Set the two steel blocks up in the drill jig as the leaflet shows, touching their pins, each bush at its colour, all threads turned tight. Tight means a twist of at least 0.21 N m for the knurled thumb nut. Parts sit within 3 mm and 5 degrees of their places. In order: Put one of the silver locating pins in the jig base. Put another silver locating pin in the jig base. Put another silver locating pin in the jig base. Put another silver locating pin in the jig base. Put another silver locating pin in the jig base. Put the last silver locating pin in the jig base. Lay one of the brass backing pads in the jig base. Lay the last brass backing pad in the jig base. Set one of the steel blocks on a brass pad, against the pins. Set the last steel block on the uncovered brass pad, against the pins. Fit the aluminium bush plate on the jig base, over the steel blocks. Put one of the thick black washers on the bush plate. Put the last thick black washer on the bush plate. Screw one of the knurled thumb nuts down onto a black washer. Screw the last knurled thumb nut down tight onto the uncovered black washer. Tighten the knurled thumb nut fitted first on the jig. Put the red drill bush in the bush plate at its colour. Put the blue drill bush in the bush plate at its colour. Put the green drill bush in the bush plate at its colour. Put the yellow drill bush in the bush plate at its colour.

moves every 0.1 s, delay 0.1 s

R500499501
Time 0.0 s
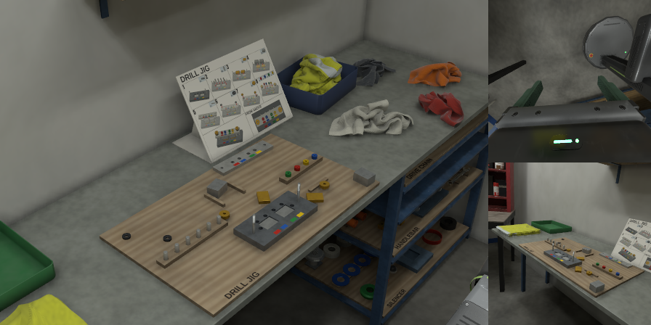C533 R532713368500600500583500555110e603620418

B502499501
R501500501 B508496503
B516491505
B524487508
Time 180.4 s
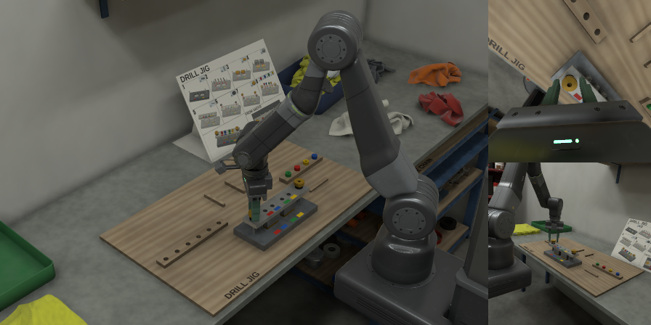C533 R506765591500600500462500593038e547629562

R501500500500443500500
R500499499500442500500
R500499499500442500500
R501500500500442500500
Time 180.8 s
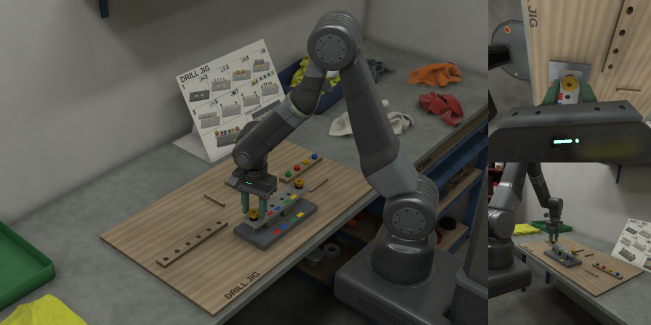C533 R505765591500600500405501530038e546629562

R501500500500442501500
R501499500500442501500
R501499500500444500500
R501500500500451500500
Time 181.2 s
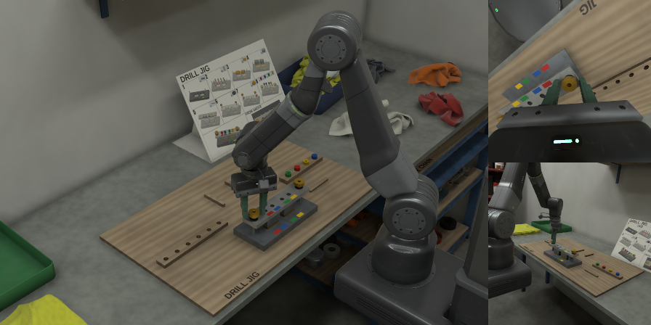C533 R506765591500600500416500446038e546629562

R501500500500461500462
R501499500500475500500
R501499500500487500500
hold
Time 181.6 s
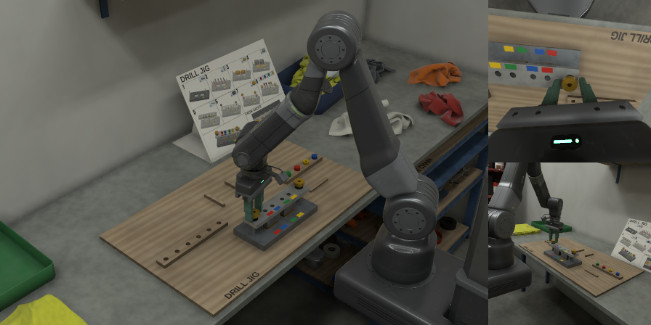C533 R506766591501600500453500412030e546629562

hold
hold
hold
R501500500500518501500
R501500500500538500500
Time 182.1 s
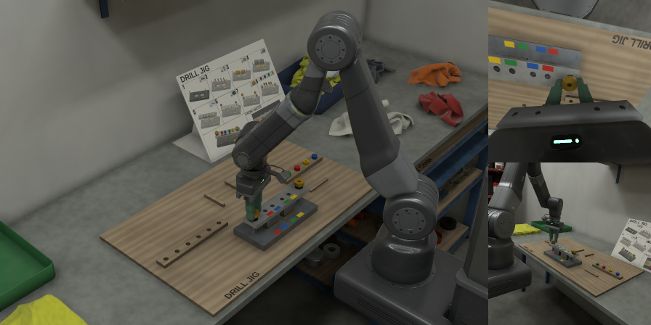C533 R506766591501600500454500411029e546629562

R501500500500550500500
R501500500500555500500
R501500500500557500500
R501500499500558500500
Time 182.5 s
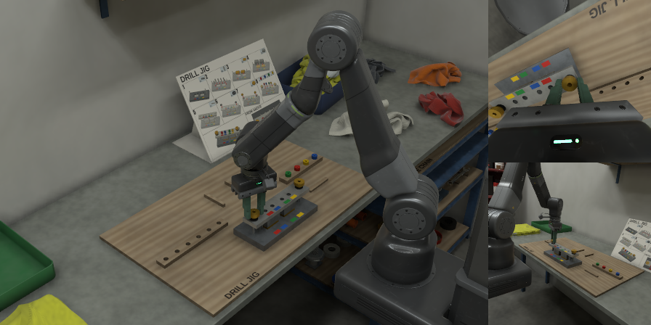C533 R506766591500600500408500461029e546629562

R501500499500559500500
R501500499500559500500
R501500500500558500500
R500500500500558500500
